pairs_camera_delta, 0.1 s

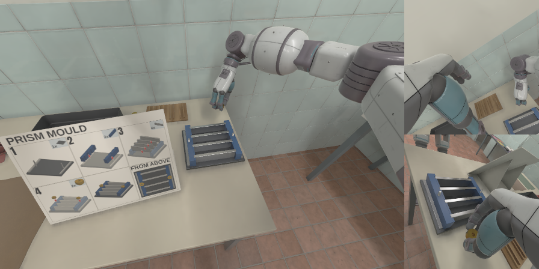R 93 -140 747, 0 66 75, -63 59 -51, 18, tips 22 37 153, 30 76 154, 6 76 154. L -36 -357 295, 0 66 75, 20 74 -64, 119, tips 22 14 152, 30 -130 154, 6 -130 154. Base. Head -11 49. Camera 574, 0 -66 -75

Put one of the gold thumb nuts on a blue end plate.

R: position x=+5 y=+12 z=-12 rotation rx=-0.4 ry=-5.8 rz=-6.9 grip=-15 thumb thumb_x=+1 thumb_y=+24 thumb_z=-7 index index_x=-1 index_y=-16 index_z=-6 middle middle_x=+1 middle_y=-9 middle_z=-4 | L: position x=+0 y=+0 z=+0 | base forward=+0 left=+0 turn_left=+0.0 | head pan=+0.0 tilt=+0.1
